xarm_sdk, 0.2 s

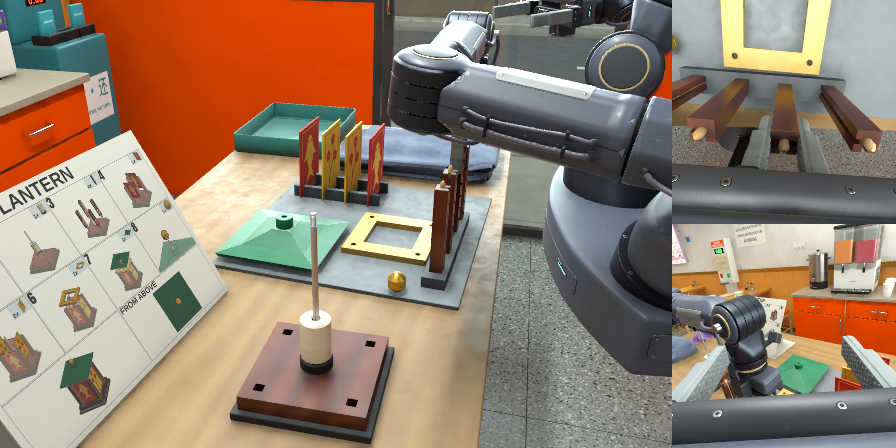R 208 -365 399, 91 42 -7, 42 -91 -3, 110. L 301 -239 167, 0 0 -100, -23 -97 0, 21. Base. Camera 396 840 582, 10 -89 -45, -99 -11 -1
right.set_servo_cartesian([208.4, -365.1, 398.6, -160.3, -85.7, 5.2])
right.set_gripper_position(850)
left.set_servo_cartesian([301.4, -238.7, 166.7, 180.0, 0.2, -13.1])
left.set_gripper_position(165)
base.move(0.0, 0.0, 0.0)

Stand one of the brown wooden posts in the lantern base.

right.set_servo_cartesian([208.4, -365.1, 398.7, -161.3, -85.8, 6.1])
left.set_servo_cartesian([304.0, -237.5, 194.0, 180.0, 0.1, -13.1])
left.set_gripper_position(80)
